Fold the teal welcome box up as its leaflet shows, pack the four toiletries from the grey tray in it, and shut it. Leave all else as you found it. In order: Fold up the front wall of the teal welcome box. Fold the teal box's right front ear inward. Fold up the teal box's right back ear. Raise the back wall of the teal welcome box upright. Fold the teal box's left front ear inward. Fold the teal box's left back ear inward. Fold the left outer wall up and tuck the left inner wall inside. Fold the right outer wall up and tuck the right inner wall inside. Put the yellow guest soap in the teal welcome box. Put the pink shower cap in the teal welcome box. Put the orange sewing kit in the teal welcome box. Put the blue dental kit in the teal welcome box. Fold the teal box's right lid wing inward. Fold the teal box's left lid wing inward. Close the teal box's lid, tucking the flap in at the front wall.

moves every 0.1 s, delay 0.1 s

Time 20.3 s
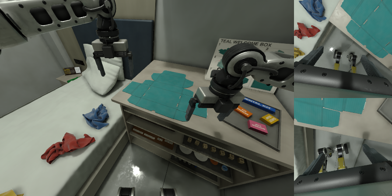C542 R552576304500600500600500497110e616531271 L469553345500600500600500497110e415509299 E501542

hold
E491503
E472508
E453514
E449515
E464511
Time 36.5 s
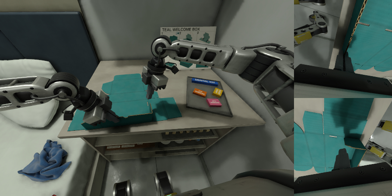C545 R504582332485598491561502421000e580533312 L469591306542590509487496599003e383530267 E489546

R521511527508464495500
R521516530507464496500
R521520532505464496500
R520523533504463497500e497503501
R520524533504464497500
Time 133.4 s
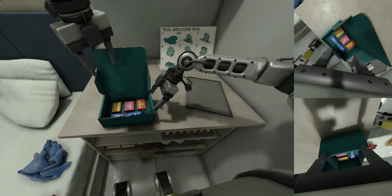C545 R507585329448585494511500401100e600536301 L467536326505599515563485576078e408504283 E489546

L508475539500480501500e539476508
L505483544500485501500
R502512500501500497500 L499494546501492501500
L496502545
R501512500 L494505539
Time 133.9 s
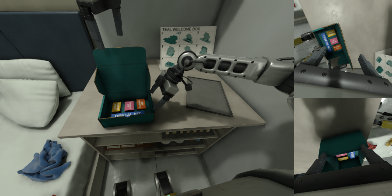C545 R507585329448585494511499401100e599536301 L470526347498599515539487591096e429497288 E489546

L495505532
L497504519
L499503508
hold
hold
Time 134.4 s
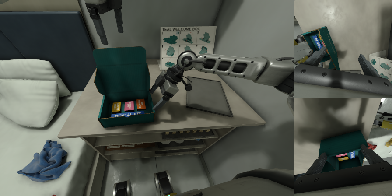C545 R507585329448585494511499401100e599536301 L469527357498599516540486591096e437499290 E489546

hold
hold
L499502502
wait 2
L500501502
hold
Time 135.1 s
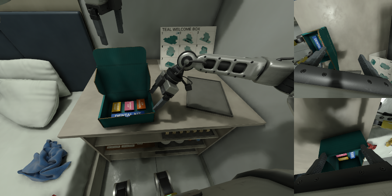C545 R507585329448585494511499401100e599536301 L469527357498599516540486591096e437499290 E489546

hold
L500506503
L501511504
L500512501499499500500
L500510497498499500500
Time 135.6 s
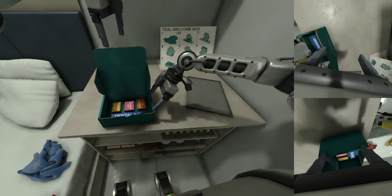C545 R507585329448585494511499401100e599536301 L469530358498599516539486591095e436500290 E489546

L501510489496500499500
L503513482495501499500
L503516480496500499500
L503519480496500499500
L502523482497500499500
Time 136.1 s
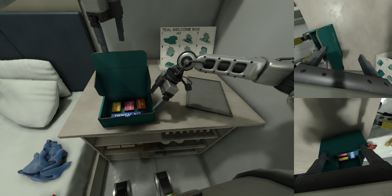C545 R507585329449586494511500401100e599536301 L470533347499600507539494592096e429501290 E489546

L502527484497500499500
L502529485498500499500
L502527485499501499500
L502523485499501499500
L502522486499500500500
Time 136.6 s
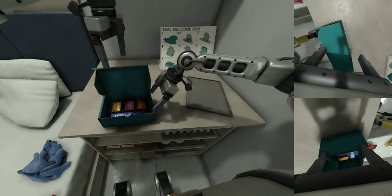C545 R507585329448585494511499401100e599536301 L471544337500600501539499592096e420506289 E489546

L501520489499500500500
L501518492
L500511497
L500506500
L500503501
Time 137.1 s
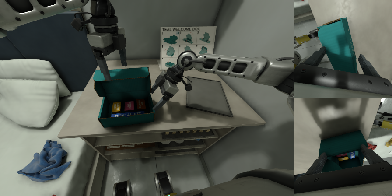C545 R507585329448585494511499401100e599536301 L472550333500600500539501592096e417509289 E489546

hold
L500503501500500500497
L501509497496500499500
L501515493492500499500
L502518492490500498500
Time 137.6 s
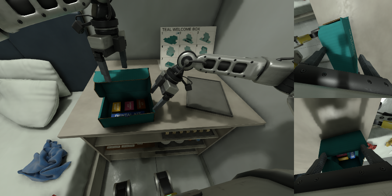C545 R507585329448586494511499401100e599536301 L472552331500600494539506592096e417511290 E489546

L502519491491500498494
L503525490495500499500
L503530489500500500500
L502530490506500500500
L501528491512500501500
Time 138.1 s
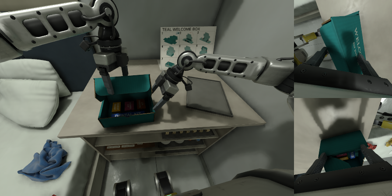C545 R507585329448585494511499401100e599536301 L473564325501599489539510592090e414517290 E489546

L501527492516500502500e483502492
L501526493516500503500
L501524495515501503500
L500522497513501502500
L500519496510501502500
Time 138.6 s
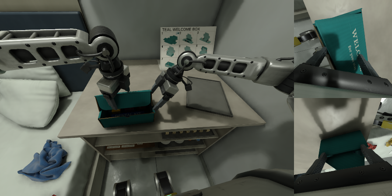C545 R507585329449586494511499401100e599536301 L473576321498598518539484591091e407519287 E489546

L500515496507501502500
L500511497
L500506499500500501500
hold
hold
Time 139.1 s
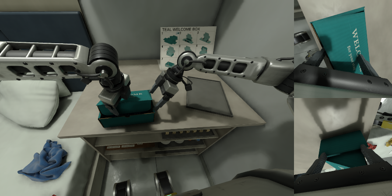C545 R507585329448586494511499401100e599536301 L474579319498597526538477589091e406519286 E489546

L501503494496501501500
L502503486494501500500
L502505481490501499500
L502508482488501499500
L502512487487501499500
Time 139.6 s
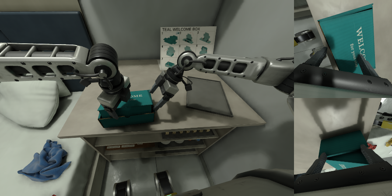C545 R507585329449586494511499401100e599536301 L474581313499599515538486591090e406521286 E489546

L502513491487501499500
L501509496
hold
hold
R500501501500500500500 L500501501500500500500
hold
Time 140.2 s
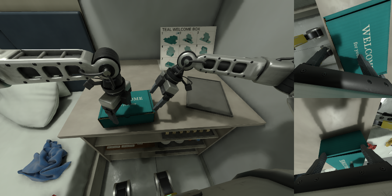C545 R507585329448585494511499401100e599536301 L475584311500600504539496592090e406523287 E489546

L500500501
hold
hold
R500507499501500498500 L500506499497500500500
R501512498502500497500 L499512498495500500500
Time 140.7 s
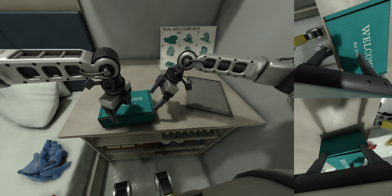C546 R506585329449586494511499401100e599536301 L475585311500600503538497592090e406524287 E489546

R501513498 L499511498
R501513498501500498500
hold
hold
R505500499502499497500 L499495499
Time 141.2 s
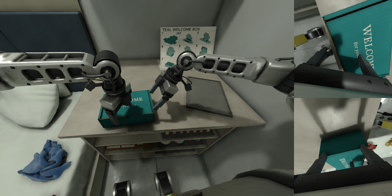C545 R506585329449586494510499401099e599536301 L475586311500600503538498592090e406525287 E489546

R510486497502498496500 L496483499497499500503
R520467489503498493500 L484473499498494496500
R530458480503499488500 L470470496498489493506
R531462477503500486500 L456476495498484490500
R527471479502500487500 L449482496498481488500
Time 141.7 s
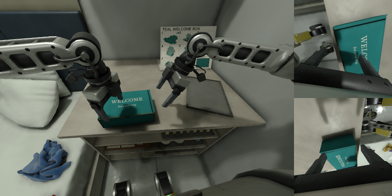C546 R518571321463593496512501401100e604527296 L463574309510600499524498597096e393522277 E489546

R517484486 L446486495498479488500
R506495495500500497500 L447486495498480488504
L454488496499482490500
R500500500 L463490497499486492500e482501462
L480495498499492496500
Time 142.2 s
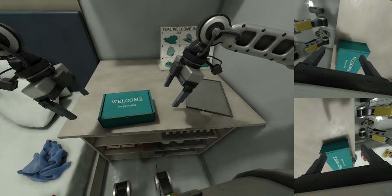C546 R522567318470595497512500401100e606525295 L437567307530595503490499599100e375525251 E489546

hold
L500501500500500500500
hold
hold
hold
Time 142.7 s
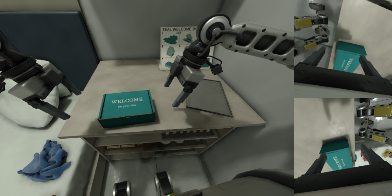C546 R522567318470595497512500401100e606525295 L435566307531595504488500599100e374525249 E489546

hold
L500500500
L500499500
hold
hold
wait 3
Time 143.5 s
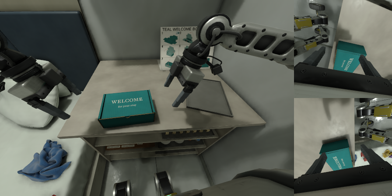C546 R522567318470595497512500401100e606525295 L435566307531595504488500599100e374525249 E489546

hold
hold
hold
hold
hold
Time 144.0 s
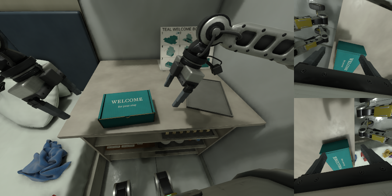C546 R522567318470595497512500401100e606525295 L435566307531595504488500599100e374525249 E489546

done
